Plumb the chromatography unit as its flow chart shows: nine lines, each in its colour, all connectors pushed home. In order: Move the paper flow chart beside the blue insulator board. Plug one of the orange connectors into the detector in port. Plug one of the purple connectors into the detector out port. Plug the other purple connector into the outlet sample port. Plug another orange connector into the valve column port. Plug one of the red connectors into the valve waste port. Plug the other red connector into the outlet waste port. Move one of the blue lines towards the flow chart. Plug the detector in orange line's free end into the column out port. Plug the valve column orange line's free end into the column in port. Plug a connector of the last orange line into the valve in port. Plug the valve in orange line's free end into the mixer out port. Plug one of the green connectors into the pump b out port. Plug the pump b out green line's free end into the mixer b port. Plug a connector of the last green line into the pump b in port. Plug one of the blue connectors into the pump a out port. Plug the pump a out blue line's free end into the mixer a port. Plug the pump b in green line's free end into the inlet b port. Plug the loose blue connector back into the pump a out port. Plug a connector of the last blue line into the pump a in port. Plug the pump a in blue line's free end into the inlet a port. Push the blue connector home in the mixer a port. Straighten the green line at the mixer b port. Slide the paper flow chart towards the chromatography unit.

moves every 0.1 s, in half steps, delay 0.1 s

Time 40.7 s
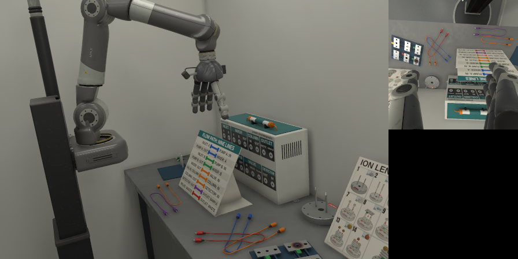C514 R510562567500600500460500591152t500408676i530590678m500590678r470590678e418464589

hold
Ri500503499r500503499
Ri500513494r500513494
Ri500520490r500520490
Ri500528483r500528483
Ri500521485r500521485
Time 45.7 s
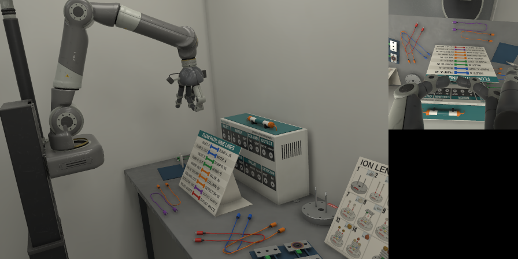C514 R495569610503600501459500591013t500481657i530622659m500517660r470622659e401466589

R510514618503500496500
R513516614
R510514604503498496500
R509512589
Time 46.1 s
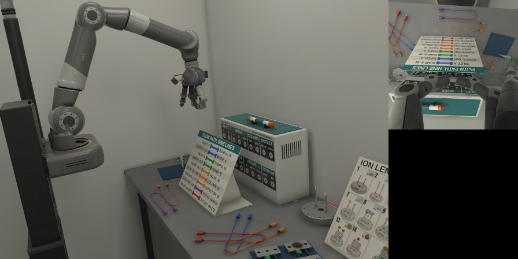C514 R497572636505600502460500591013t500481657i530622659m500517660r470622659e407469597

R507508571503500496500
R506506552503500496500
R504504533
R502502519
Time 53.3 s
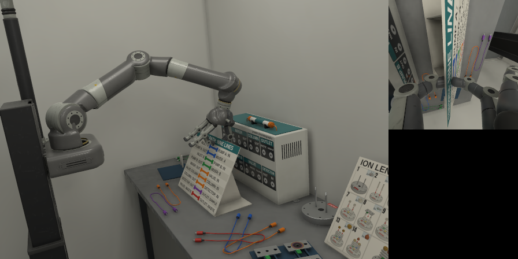C514 R509613628467594506412472461001t500481657i530618663m500505658r470618663e438520640

Rt500517491i500495504m500477484r500495504
Ri500496503r500496503
Ri500496502m500476484r500496502
Ri500497502r500497502
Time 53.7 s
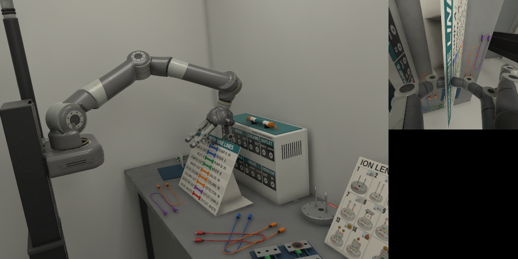C514 R509613628467594506413471461000t500482657i530611668m500505658r470611668e438520640

hold
Ri500495503r500495503
R494502497503500496500i500496502r500496502
R487498493
R476494489503500494500i500497502r500497502
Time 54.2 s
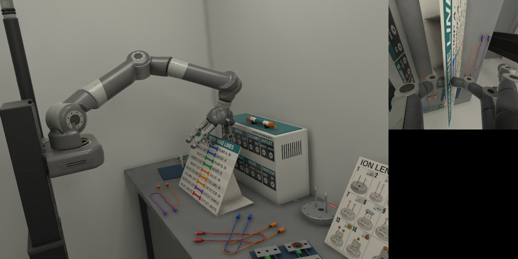C514 R509613628467594506412472461000t500482657i530605672m500505658r470605672e438520641

R467490483503500493500i500495503r500495503
R455486479504500491500
R446484475506500489500i500499500r500499500
R440478474506500489500i500499500r500499500
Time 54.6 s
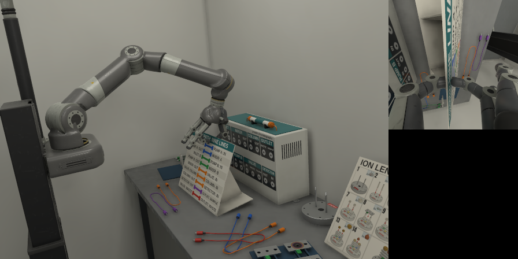C514 R502610625472596508411477460000t500483657i530601674m500505658r470601674e431512643

R441472476504500491500
R448466484504498491500i500497501r500497501
R455460489503498493500
R459460502503494496500t500514491i500497501m500477482r500497501
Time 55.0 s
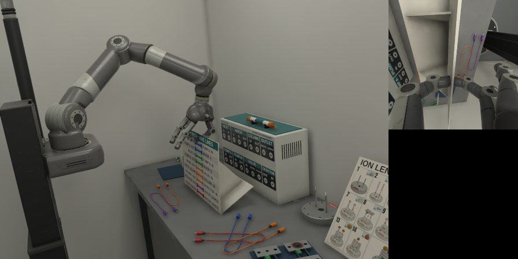C514 R490604620479597511410486459000t500484657i530599675m500504659r470599675e418500643

R462464515500490498500i500497501r500497501
R462472529500486500500e452480505
R458480541500484502500e454486507
R454490546500482502500
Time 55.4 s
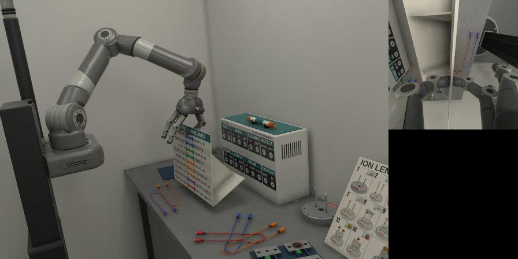C514 R481597623481597511413488452000t500484657i530595676m500504659r470595676e407493643

R450496549500480500500
R447498551500478500500
R447498553500478500500
R449498551500478500500
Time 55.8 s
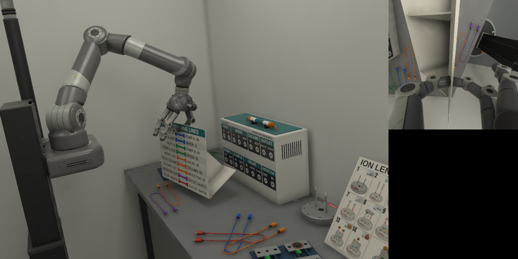C514 R470595634479597508421488440000t500484657i530595676m500504659r470595676e395490644

R448500549500480502500
R448500549500480502500
R447500551502478500500
R447500551502478500500
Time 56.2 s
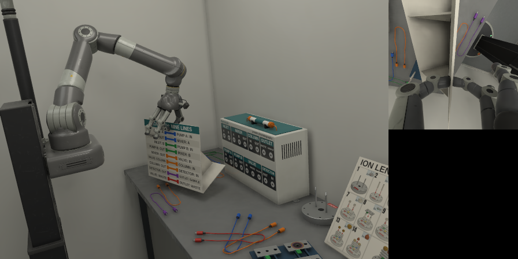C514 R459596645478597504432487428000t500484657i530595676m500504659r470595676e384487645

R446500549500478500500
R446502549500478500500
R448502549502478500500
R448502547502478500500
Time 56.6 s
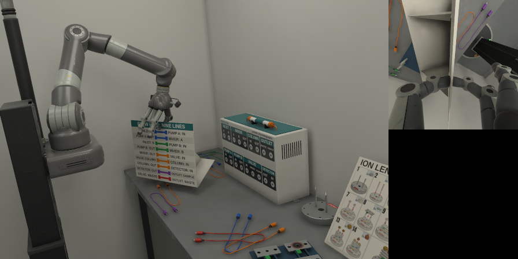C514 R447596657477597500446487417000t500484657i530595676m500504659r470595676e374486644

R448502547502478500500
R446502549500478500500
R446502549500478500500
R446502547502480500500
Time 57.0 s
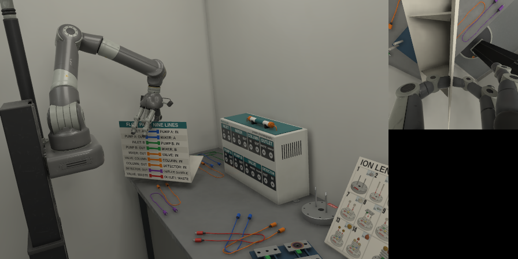C514 R435597667478597496461488409000t500484657i530595676m500504659r470595676e366485643

R448502547502480500500
R451502543500480500500
R456502540500480500500
R463502534502484500500
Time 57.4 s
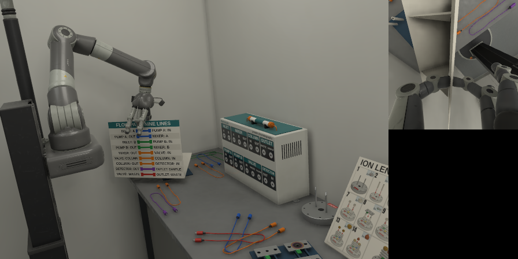C514 R423598678479597493476488404000t500484657i530595676m500504659r470595676e360486642

R473500523502490500500
R481500515502492500500
R488500510t500514492m500476481
R495498505500498500500
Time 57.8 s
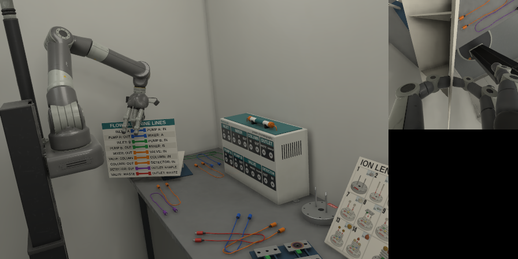C514 R417598683479597491485488402000t500484657i530595676m500504659r470595676e356486642

hold
hold
hold
hold
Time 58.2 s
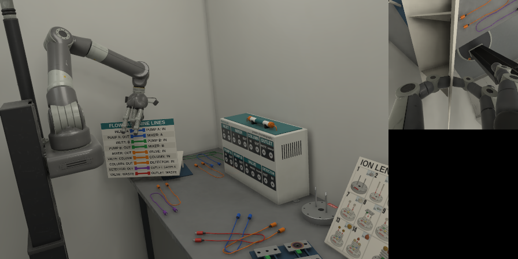C514 R416598684479597491486488402000t500484657i530595676m500504659r470595676e356487643

R500504492502500500500
R499512485
R499518482504500499500
R499522484
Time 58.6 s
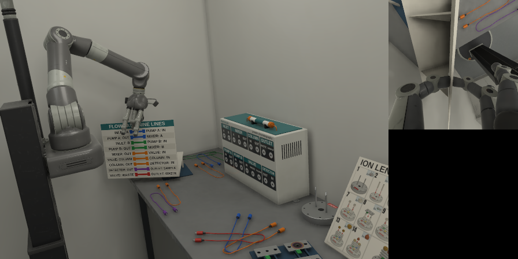C514 R416600683479597491486488402000t500484657i530595676m500504659r470595676e356486642

R498520489
R499518496
hold
hold
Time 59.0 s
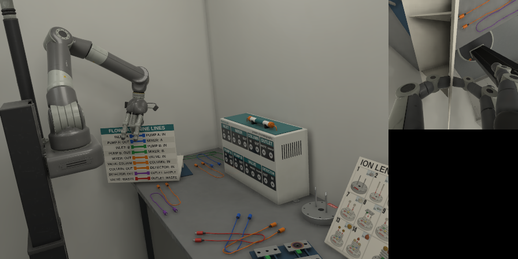C514 R415605680480598493486490401000t500484657i530595676m500504659r470595676e356487643

hold
R500498500
R500500500t500510494m500481486
Rt500504498m500493496
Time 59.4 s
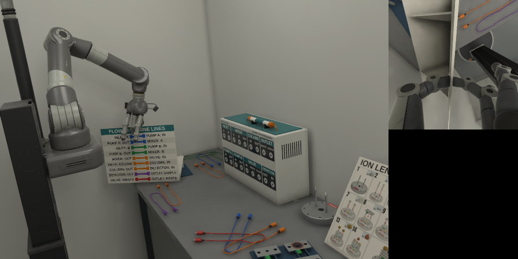C514 R415605680480598493486490401000t500484657i530595676m500504659r470595676e356487643

Rt500499500m500501500
Rt500498500m500502500
Rt500497499m500503499
Rt500496499m500503499
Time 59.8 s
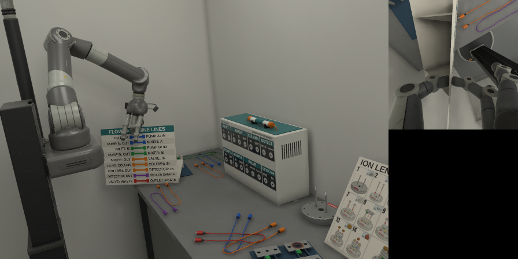C514 R415605680480598493486490401001t500482658i530595676m500506660r470595676e356487643

Rt500496500i500514493m500509500r500514493
Rt500496500i500520489m500508501r500520489
Rt500498501i500520488r500520488
Ri500515489r500515489
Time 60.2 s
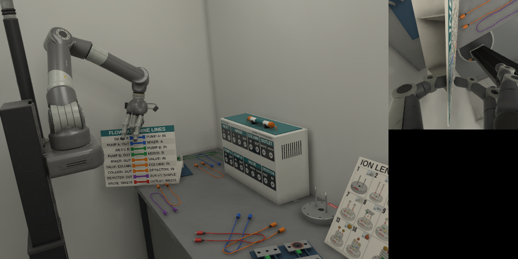C514 R415605680480598493486490401012t500478657i530606671m500513659r470606671e356487643

R500500500i500511491r500511491
R501502504
R502502511498500500500i500504496r500504496
R502504521496500501500t500501500i500502498r500502498
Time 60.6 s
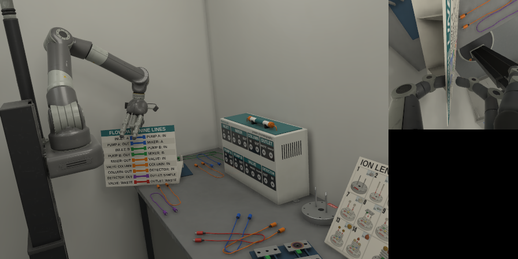C514 R416605681480598493486490401016t500476658i530622659m500515660r470622659e356487643

R503506529496500501500
R507508540494500501500
R509510551492500500500t500501500
R509514559489500502500i500501500r500501500
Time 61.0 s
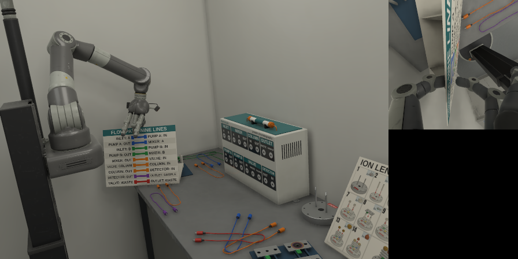C514 R416606687479597489486486402015t500477658i530624657m500515660r470624657e357492649

R509518561489500502500t500502500
R509520557491500502500
R507518550492500500500
R505516540494500501500
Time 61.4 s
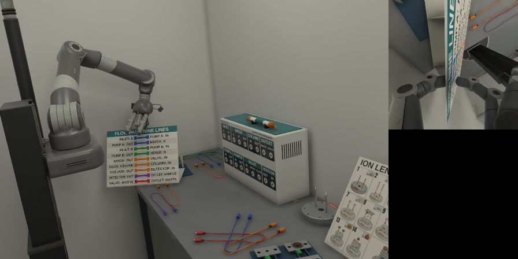C514 R418610700478596481487477404014t500478658i530625657m500515660r470625657e362503659

R504512531496500501500t500502500
R504508521t500503500
R501504515500500500500t500498499m500506500
R502494509t500496500m500508500
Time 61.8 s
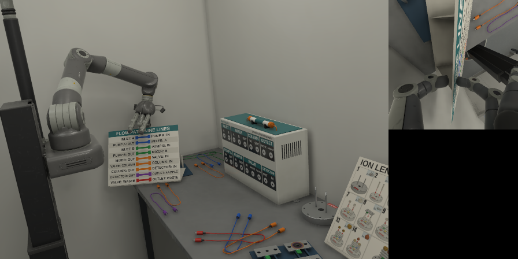C514 R419613707477594476487473405013t500480658i530625657m500516660r470625657e366510664

R505482507m500508500
R509466508m500503500
R513454509
R512450511t500499500m500499500
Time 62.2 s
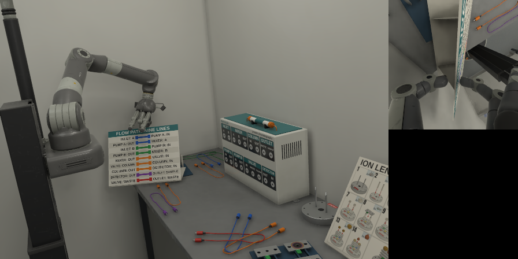C514 R420609709478594476487473405025t500476658i530625657m500524660r470625657e367510663

R510458510
R507476505m500499500
hold
hold
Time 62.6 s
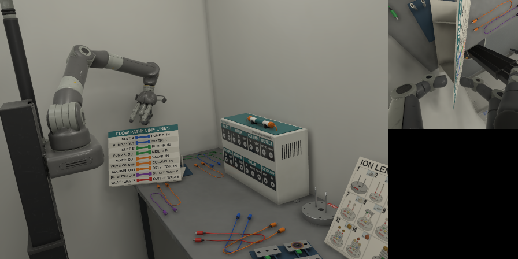C514 R423600711478595476487473405024t500476658i530625657m500523660r470625657e370507662

hold
R506498491500496500500t500505500m500495500e498502502
R514498480500488500500
R528496461500478500500m500495500
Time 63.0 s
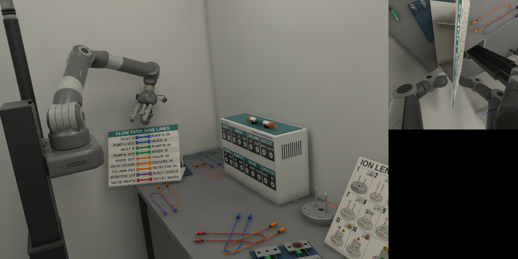C514 R424600710478595476489473404020t500477658i530625657m500521660r470625657e370507662

R542496441502468500500t500503498i500499501m500494497r500499501
R558500424502456500500t500501500i500499500m500499500r500499500
R566504411502446500500t500504498i500498502m500492497r500498502
R572510404502444500500t500500501i500501499m500501502r500501499
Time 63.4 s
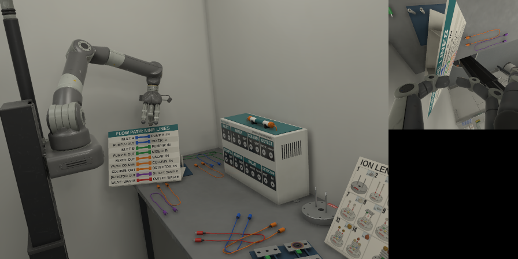C514 R434600696485595472517474405012t500481657i530623658m500516659r470623658e372501658

R572514402502442498500
R572520400502442498500m500504502
R572524400502442500500
R573530404502442500500e530472473
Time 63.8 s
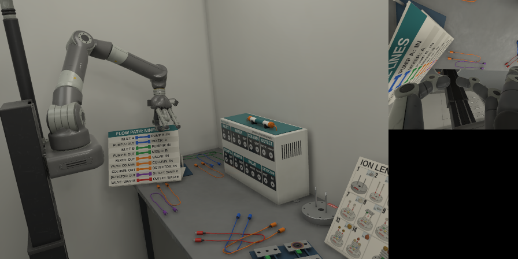C514 R450604674498595470557477421012t500481658i530623659m500516660r470623659e376492651

R573534404502442500500i500503497r500503497e534476474
R572536404502444500500e543478470
R571536406502444500500e552480465
R574538404502444500500e558482464
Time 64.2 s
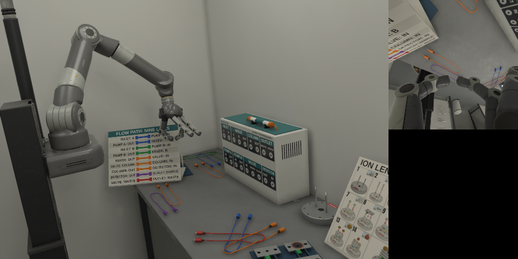C514 R466612653509596474586479453013t500481658i530623659m500517660r470623659e385487644

R572538404502444502500e567486460
R569538407502444502500e571488457
R568536413502446500500e572492455
R560534420502452500500e570498456
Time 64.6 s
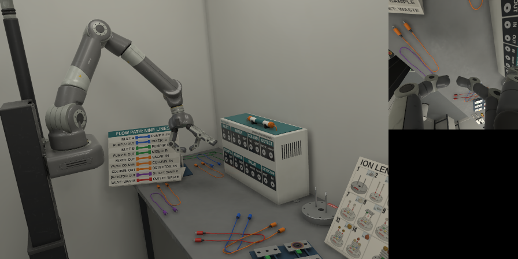C514 R482620633516597480598482494013t500481658i530622659m500517660r470622659e400484635

R555530427502458500500
R552528431500460500500
R550526432500460502500
R547524434500460502500
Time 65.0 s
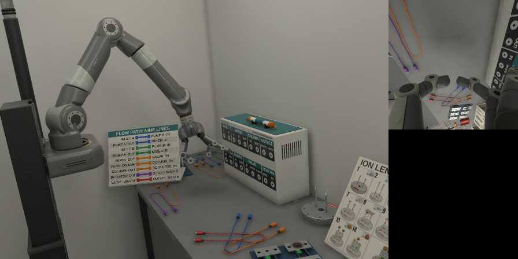C514 R494627617521597486595484527013t500481658i530622659m500517660r470622659e415484625

R549524436502462500500
R547524436502462500500
R547524434500462502500
R547524434500460502500
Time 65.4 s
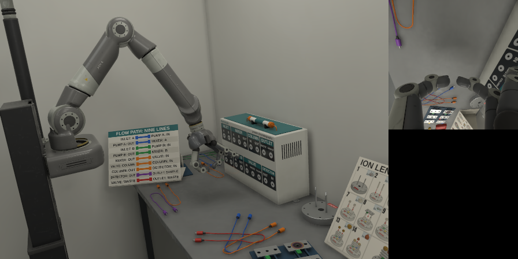C514 R505633602522597493583485554013t500481658i530622659m500517660r470622659e430485609

R549522434500460502500
R552522431500458500500
R553522427500456500500
R556522423500454502500
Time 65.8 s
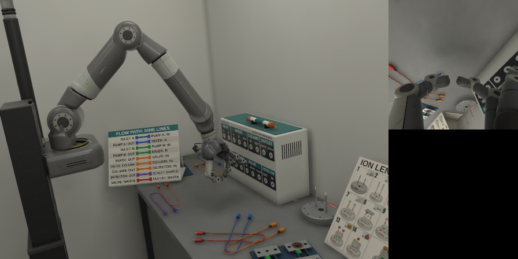C514 R516638588522598499561487578013t500481658i530622659m500517660r470622659e441490590

R559522418498452502500
R566524411498446500500
R569526405498442500500
R573526398498440500500
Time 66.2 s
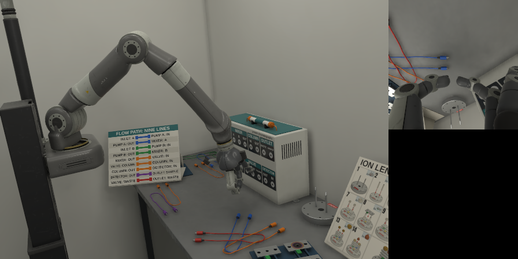C514 R530643569520598506526489596013t500481658i530622659m500517660r470622659e449500566

R572526400498440500500
R567524407498442500500
R561526414498446498500
R558528422496452497500
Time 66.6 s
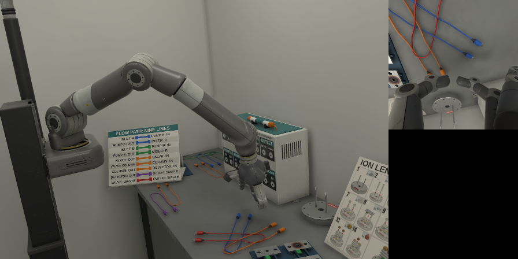C514 R545649548514598512482491598013t500481658i530622659m500517660r470622659e455520545

R552532431496458497500
R543534445496466497500
R527530466498480498500
R513522484498490498500
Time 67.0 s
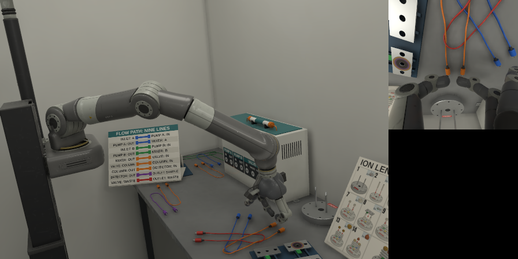C514 R555657534511598515454492588013t500481658i530622659m500517660r470622659e460543539

R505514495
R502508498
hold
hold
